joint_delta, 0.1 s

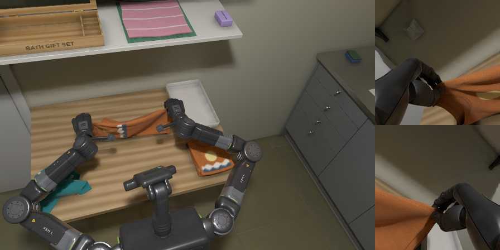R joints 122 46 -77 110 -139 75 -114, 670 -176 189, 58 0 -82, 82 0 58, 0, tips 16 47 121, 22 60 126, 5 58 125, -13 53 122, -28 55 109. L joints 121 49 -76 110 42 -73 63, 670 192 187, 57 0 -82, -82 0 -57, 0, tips 16 -45 122, 20 -59 125, 4 -59 125, -13 -53 122, -27 -56 109. Torso joints 85. Base. Camera -235 124 1244, 58 -26 -77, -31 -95 9

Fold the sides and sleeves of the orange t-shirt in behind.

R502502501505501503501500t503520489i498483493m500493497l500500500 L502502501505501497501500t503478489i499517493m500508497l500500500 B492500500
